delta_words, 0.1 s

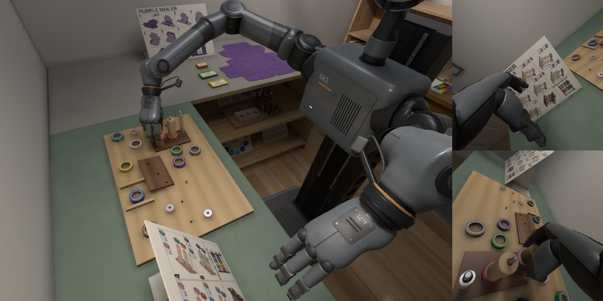R -220 579 653, 1 100 1, -8 1 -100, 37, tips 17 19 123, 26 72 125, 6 72 124, -14 43 57. L 158 391 151, 0 100 0, 90 0 44, 96, tips 17 13 122, 29 -106 123, 6 -107 125, -18 -107 121. Base. Camera 660, 4 71 70, 100 -5 0

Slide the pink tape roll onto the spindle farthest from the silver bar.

R down 21 away 1 tipaway 0 close 15t501511498i499493499m500494498r500500500 L right 0 B500500500
